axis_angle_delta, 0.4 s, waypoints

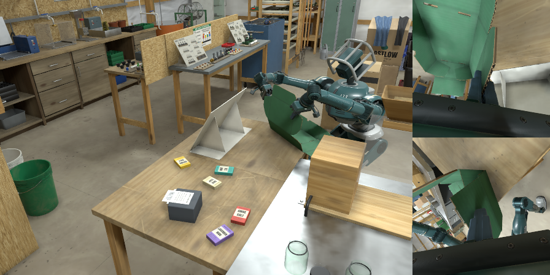R 513 -119 924, -3 77 -64, -17 -64 -75, 0. L 586 197 981, 8 -56 -82, 100 5 7, 3. Base. Camera 1579 1503 1696, -31 -83 -46, -93 37 -4

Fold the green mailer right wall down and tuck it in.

right position: -0.3 5.7 1.5; rotation: 0.98 -0.13 -0.15 0.2; gripper: 0.0
left position: 0.1 -1.2 -0.3; rotation: 0.99 0.14 0.05 2.1; gripper: 0.0
base: 0.0 0.0 0.0
